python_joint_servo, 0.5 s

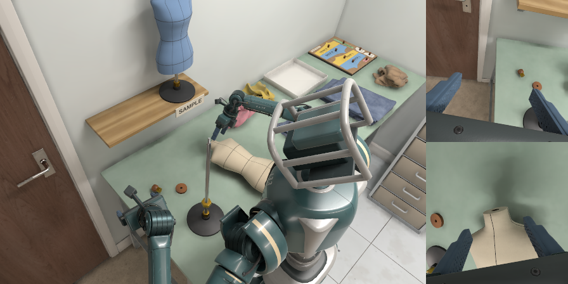R joints 62 37 -62 71 -98 76 16, 579 -199 130, 11 36 -93, 21 -92 -33, 76. L joints 138 111 -112 143 -103 73 27, 372 357 364, 75 -11 -65, -14 -99 1, 100. Torso joints 461. Base. Camera -131 559 1201, 47 -48 -74, -68 -73 4
right.servo_j([1.080, 0.643, -1.088, 1.239, -1.715, 1.323, 0.273])
right.gripper.move(0.076)
left.servo_j([2.417, 1.942, -1.962, 2.493, -1.801, 1.269, 0.478])
left.gripper.move(0.100)
torso.move(0.461)
base.move(0.000, 0.000, 0.000)

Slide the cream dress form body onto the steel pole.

right.servo_j([1.017, 0.546, -1.118, 1.117, -1.753, 1.211, 0.225])
left.servo_j([2.418, 1.942, -1.962, 2.493, -1.800, 1.270, 0.478])
